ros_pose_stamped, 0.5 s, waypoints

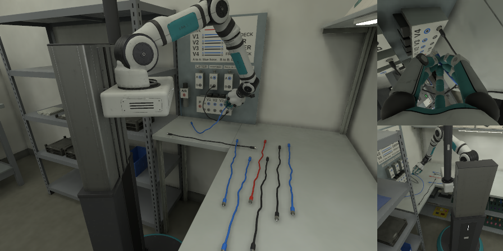R 480 509 171, -27 72 -63, -70 -60 -39, 10, tips 0 -13 147, 12 -4 147, 8 10 147, -8 10 147, -12 -4 147. Base. Camera 224 -713 530, 1 93 -37, 100 -2 -2
pose: {position: {x: 0.4800, y: 0.5090, z: 0.1707}, orientation: {x: -0.851, y: 0.304, z: 0.278, w: 0.327}}
gripper: {position: 0.0104}
thumb: {thumb_x: 0.0000, thumb_y: -0.0132, thumb_z: 0.1468}
index: {index_x: 0.0121, index_y: -0.0038, index_z: 0.1469}
middle: {middle_x: 0.0081, middle_y: 0.0104, middle_z: 0.1467}
ring: {ring_x: -0.0081, ring_y: 0.0104, ring_z: 0.1469}
little: {little_x: -0.0122, little_y: -0.0040, little_z: 0.1468}
base: {forward: 0.0000, left: 0.0000, turn_left: 0.000}

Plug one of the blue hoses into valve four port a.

pose: {position: {x: 0.4819, y: 0.5634, z: 0.1420}, orientation: {x: -0.862, y: 0.247, z: 0.273, w: 0.349}}
gripper: {position: 0.0000}
thumb: {thumb_x: 0.0000, thumb_y: -0.0123, thumb_z: 0.1464}
index: {index_x: 0.0123, index_y: -0.0036, index_z: 0.1470}
middle: {middle_x: -0.0050, middle_y: 0.0074, middle_z: 0.1407}
ring: {ring_x: 0.0020, ring_y: 0.0074, ring_z: 0.1418}
little: {little_x: -0.0119, little_y: -0.0043, little_z: 0.1469}
base: {forward: -0.0001, left: -0.0001, turn_left: 0.000}
